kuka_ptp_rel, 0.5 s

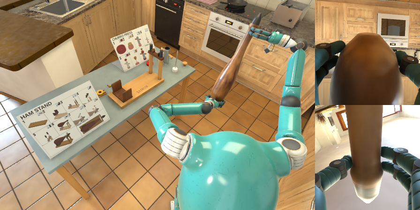R joints 96 45 0 67 94 -66 -106, 685 -147 1357, 51 86 3, -84 49 23, 35, tips 0 -27 145, 12 24 147, -12 26 147. L joints 75 38 -63 112 7 -60 -25, 577 -62 903, 77 -48 -41, 54 84 2, 72, tips 0 46 145, 12 -38 147, -12 -48 147. Torso joints 426. Base. Camera -315 311 1788, 66 3 -75, 9 -99 5

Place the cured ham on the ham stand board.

R: PTP_REL {A1 0.01, A2 -0.01, A3 -0.04, A4 0.07, A5 -0.04, A6 0.03, A7 0.07}
R: GRIP(20.0)
L: PTP_REL {A1 -0.03, A2 0.05, A3 0.02, A4 0.06, A5 -0.01, A6 0.01, A7 0.01}
L: GRIP(57.0)
SET_base({forward 49.2, left -53.3, turn_left 17.07})
